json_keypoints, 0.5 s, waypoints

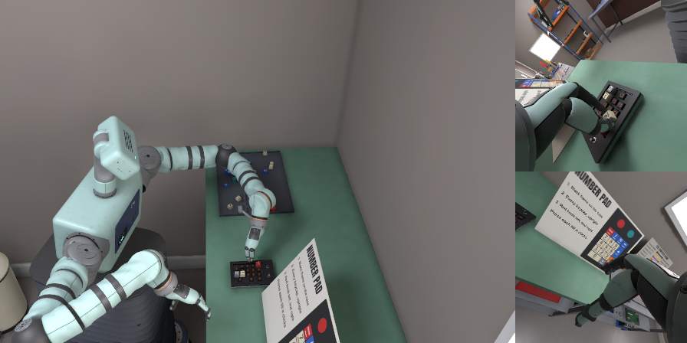R 420 -282 224, 0 0 -100, 100 0 0, 81, tips 13 -10 103, 18 89 104, 3 90 105. L 508 80 55, -1 -5 -100, 1 100 -5, 6, tips 14 -25 104, 14 -49 106, 6 -38 53. Camera 722 -985 1331, -14 76 -63, 98 21 3
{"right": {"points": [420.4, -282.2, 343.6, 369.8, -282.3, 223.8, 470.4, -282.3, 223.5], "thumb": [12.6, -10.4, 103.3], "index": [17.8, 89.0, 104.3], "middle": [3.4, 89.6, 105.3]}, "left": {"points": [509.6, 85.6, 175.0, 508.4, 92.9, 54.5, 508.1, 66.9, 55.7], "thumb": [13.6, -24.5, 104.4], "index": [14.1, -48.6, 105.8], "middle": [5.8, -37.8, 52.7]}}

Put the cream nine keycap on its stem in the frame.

{"right": {"points": [420.3, -282.1, 343.7, 369.7, -282.2, 223.9, 470.3, -282.2, 223.6], "thumb": [12.6, -10.3, 103.3]}, "left": {"points": [530.5, 37.3, 171.5, 529.8, 40.4, 51.2, 535.7, 21.4, 52.3], "thumb": [14.6, -32.7, 102.3], "index": [15.2, -39.9, 102.9], "middle": [5.8, -37.8, 52.6]}}
